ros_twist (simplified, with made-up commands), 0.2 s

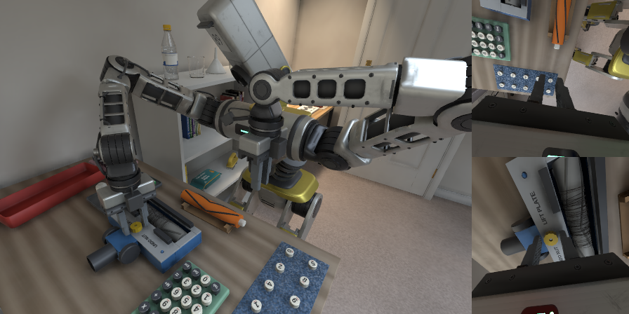R 437 -113 57, 0 0 -100, -99 16 0, 36. L 248 119 190, 0 0 -100, -100 2 0, 22. Base. Camera 635 340 483, -71 -53 -47, -61 79 3

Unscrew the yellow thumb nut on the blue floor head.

right_twist: {linear: {x: 0.000, y: 0.000, z: 0.000}, angular: {x: 0.00, y: 0.00, z: 0.46}}
right_gripper: {position: 0.000}
left_twist: {linear: {x: 0.000, y: 0.000, z: 0.000}, angular: {x: 0.00, y: 0.00, z: 0.00}}
left_gripper: {position: 0.022}
cmd_vel: {linear: {x: 0.000, y: 0.000}, angular: {z: 0.00}}
